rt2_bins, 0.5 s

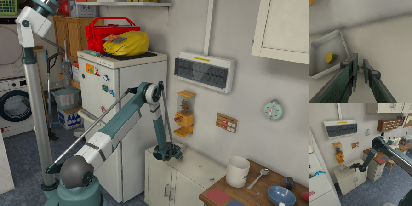R 1055 278 664, 70 19 -69, 0 -96 -27, 15. Camera -298 -848 1845, 63 69 -37, 75 -67 3

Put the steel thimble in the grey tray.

0 128 128 155 128 128 128 238
